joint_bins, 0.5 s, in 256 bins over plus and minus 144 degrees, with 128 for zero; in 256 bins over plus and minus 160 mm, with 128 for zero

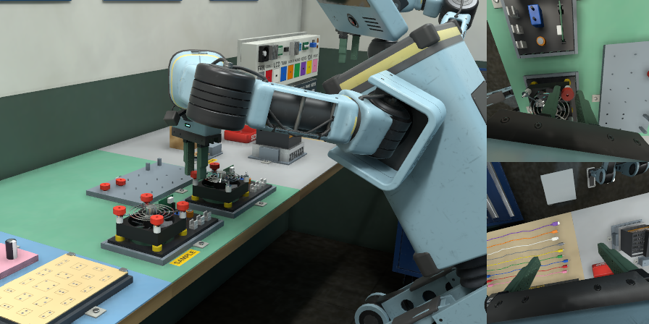R joints 45 126 4 102 128 -96 12, 376 -480 273, 0 0 -100, 0 100 0, 110. L joints 147 58 -108 117 -78 86 129, 464 277 80, 0 0 -100, 95 -30 0, 30. Torso joints 296. Base. Camera -185 1335 470, 43 -86 -28, -89 -46 4

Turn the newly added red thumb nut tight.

128 128 128 128 128 128 128 255 126 128 130 128 128 129 86 36 127 128 128 128
